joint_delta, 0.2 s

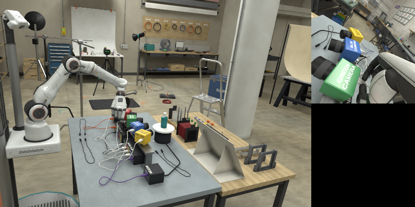R joints -17 32 87 -65 104 101, 610 28 154, -2 -5 -100, -30 -95 6, 2, tips 23 50 155, 26 82 157, 9 64 89, -15 61 79, -32 59 72. Torso joints 509. Base. Camera 190 -1509 836, 38 87 -31, 92 -38 8

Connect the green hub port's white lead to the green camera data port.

R503505491498502495498t504526487i505475484m500500500r500500500l501500500
